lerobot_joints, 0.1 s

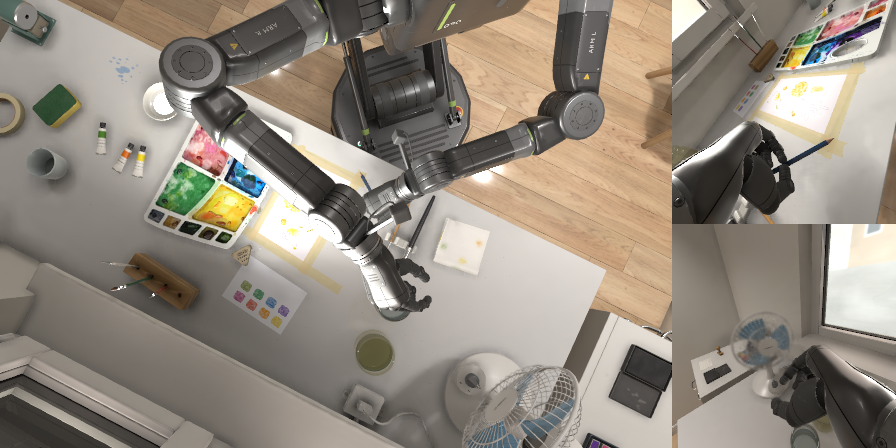R joints -31 111 40 110 85 -24 75, 555 -276 341, 33 64 -69, 94 -28 19, 11, tips 15 28 124, 15 65 125, 6 44 74, -10 40 66, -22 39 60. L joints 71 -11 -90 78 60 -53 10, 352 -271 33, 0 0 -100, -16 99 0, 0, tips 18 -37 106, 19 -54 107, 6 -44 65, -10 -42 58, -21 -41 53. Torso joints 241. Camera 463 -409 1149, -8 3 -100, 31 95 0
{"right_j1.pos": -31.3, "right_j2.pos": 110.8, "right_j3.pos": 40.1, "right_j4.pos": 109.8, "right_j5.pos": 84.5, "right_j6.pos": -23.9, "right_j7.pos": 74.9, "right_grip.pos": 12, "right_thumb_x.pos": 14.9, "right_thumb_y.pos": 28.1, "right_thumb_z.pos": 124.1, "right_index_x.pos": 15.2, "right_index_y.pos": 65.1, "right_index_z.pos": 125.3, "right_middle_x.pos": 6.3, "right_middle_y.pos": 43.9, "right_middle_z.pos": 74.2, "right_ring_x.pos": -9.9, "right_ring_y.pos": 40.2, "right_ring_z.pos": 66.1, "right_little_x.pos": -21.5, "right_little_y.pos": 38.9, "right_little_z.pos": 59.6, "left_j1.pos": 71.3, "left_j2.pos": -11.3, "left_j3.pos": -90.0, "left_j4.pos": 77.7, "left_j5.pos": 60.0, "left_j6.pos": -52.9, "left_j7.pos": 10.5, "left_grip.pos": 0, "left_thumb_x.pos": 17.8, "left_thumb_y.pos": -36.9, "left_thumb_z.pos": 106.0, "left_index_x.pos": 19.2, "left_index_y.pos": -53.8, "left_index_z.pos": 107.5, "left_middle_x.pos": 6.5, "left_middle_y.pos": -44.4, "left_middle_z.pos": 64.7, "left_ring_x.pos": -10.1, "left_ring_y.pos": -41.9, "left_ring_z.pos": 57.6, "left_little_x.pos": -21.5, "left_little_y.pos": -41.0, "left_little_z.pos": 52.6, "t1.pos": 241.1}

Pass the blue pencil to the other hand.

{"right_j1.pos": -33.1, "right_j2.pos": 108.9, "right_j3.pos": 42.8, "right_j4.pos": 110.1, "right_j5.pos": 88.2, "right_j6.pos": -26.7, "right_j7.pos": 69.7, "right_grip.pos": 12, "right_thumb_x.pos": 14.9, "right_thumb_y.pos": 28.2, "right_thumb_z.pos": 124.1, "right_index_x.pos": 15.0, "right_index_y.pos": 65.6, "right_index_z.pos": 125.3, "right_middle_x.pos": 6.2, "right_middle_y.pos": 43.7, "right_middle_z.pos": 73.6, "right_ring_x.pos": -9.9, "right_ring_y.pos": 40.5, "right_ring_z.pos": 65.5, "right_little_x.pos": -21.3, "right_little_y.pos": 39.1, "right_little_z.pos": 59.4, "left_j1.pos": 71.3, "left_j2.pos": -11.3, "left_j3.pos": -90.0, "left_j4.pos": 77.7, "left_j5.pos": 60.1, "left_j6.pos": -52.9, "left_j7.pos": 10.5, "left_grip.pos": 0, "left_thumb_x.pos": 17.8, "left_thumb_y.pos": -39.0, "left_thumb_z.pos": 105.6, "left_index_x.pos": 19.8, "left_index_y.pos": -50.4, "left_index_z.pos": 105.4, "left_middle_x.pos": 6.5, "left_middle_y.pos": -44.5, "left_middle_z.pos": 64.7, "left_ring_x.pos": -10.5, "left_ring_y.pos": -41.6, "left_ring_z.pos": 57.9, "left_little_x.pos": -20.6, "left_little_y.pos": -40.1, "left_little_z.pos": 53.3, "t1.pos": 240.6}
